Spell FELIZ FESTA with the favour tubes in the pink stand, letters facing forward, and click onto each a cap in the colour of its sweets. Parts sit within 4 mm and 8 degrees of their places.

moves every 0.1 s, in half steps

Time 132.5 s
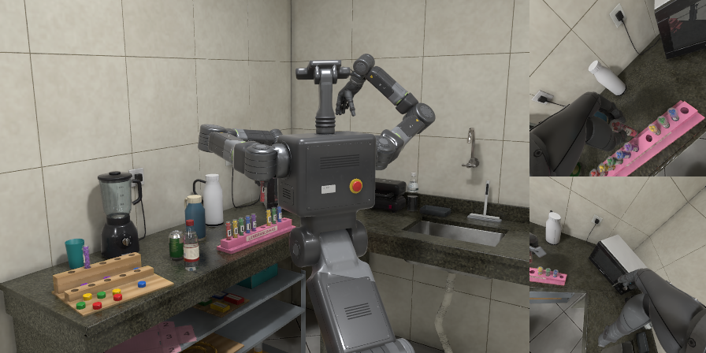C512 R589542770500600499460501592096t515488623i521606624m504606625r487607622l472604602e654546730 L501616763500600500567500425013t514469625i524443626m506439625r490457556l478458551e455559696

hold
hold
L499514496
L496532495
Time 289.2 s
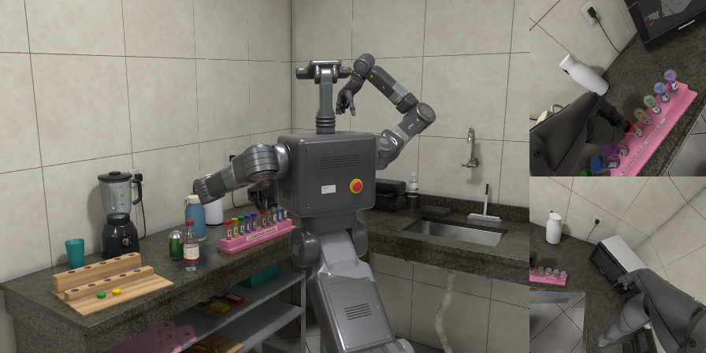C512 R589542768500600500460500592096t515488623i521606624m504606625r487607622l472604602e654546730 L499642762500600503548502413000t514455623i523453625m504452624r490460563l479461557e452604686

L497534493t505473486i496512494m500513492r500500497l501499497
Lm501511493r500500497
Lt504475487r500500497l500500498
Ll500500498
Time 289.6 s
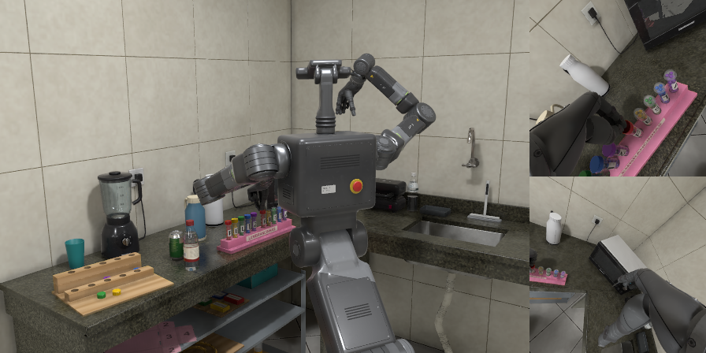C512 R589542768500600500460500592096t515488623i521606624m504606625r487607622l472604602e654546730 L499642761500600503548503413000t514454623i523453624m505453624r490460560l479460554e452605685

Li497512494r500499497l500500498
L496522495t504479489i498509495m500509494r500500499l500500499
L497502499t503496497i501497499m501497498r500500502l500500502
L501492502t502516502i503482502m501482502r500501504l500501506
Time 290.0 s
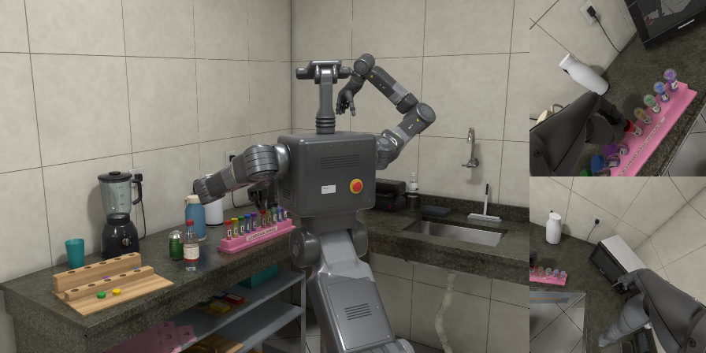C512 R589542769500600500460500592096t515488623i521606624m504606625r487607622l472604602e654546730 L499642761500600501548501412000t515453621i524448625m506449623r490460560l479460554e452605685

L509490505t500522503i501484501m500479502l500501504
L510490504t499522503m500483502
Li500492500r500500502l500500502
hold
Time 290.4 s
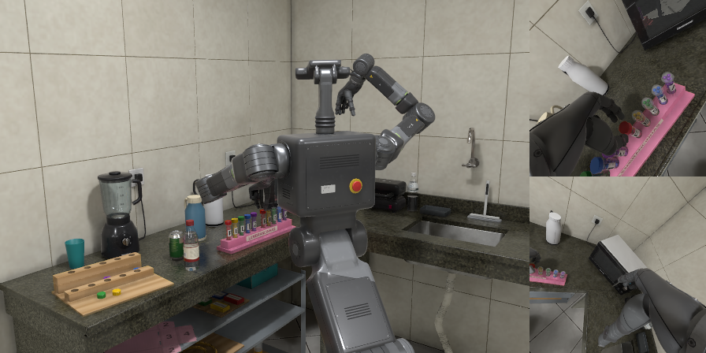C512 R589542769500600500460500592096t515488623i521606624m504606625r487607622l472604602e654546730 L500641762500600501548501413030t515476624i524432626m506430626r490460563l478461558e454604687

Li499496500r500500502
Lr500500502l500500501
hold
Lr500500502
L499500498
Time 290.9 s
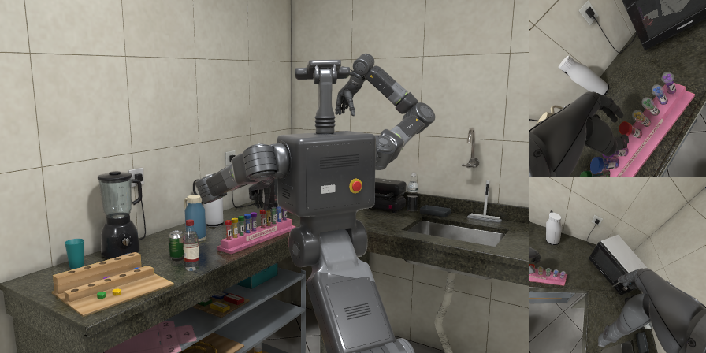C512 R589542769500600500460500592096t515488623i521606624m504606625r487607622l472604602e654546730 L500641762500600501548501413032t515477624i523430626m506430626r490460565l478461559e454604687

L499508498
L499518498498500501500
L497520499
L497516499e500502500
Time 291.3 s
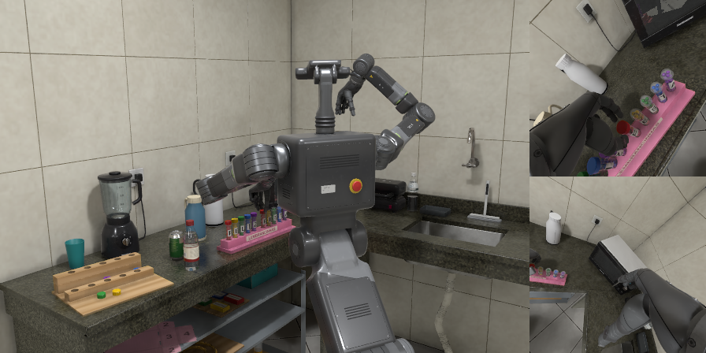C512 R589542769500600500460500592096t515488623i521606624m504606625r487607622l472604602e654546730 L500644762499600500549500413032t515477624i523430626m506430626r490460566l478461559e454605687

L499508498e498498501
hold
hold
hold
Lt500495500i500506500m500505500
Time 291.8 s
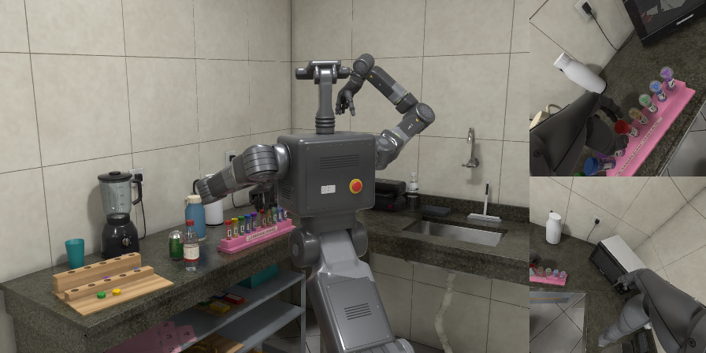C512 R589542769500600500460500592096t515488623i521606624m504606625r487607622l472604602e654546730 L500645763499600500548500413032t515477624i523430626m506430626r490460566l478461559e454605687

hold
Lt500495500i500506500m500505500
Lt500495500i500504500m500504500
Lt501491498i500505499m500504499r500499499l501500499
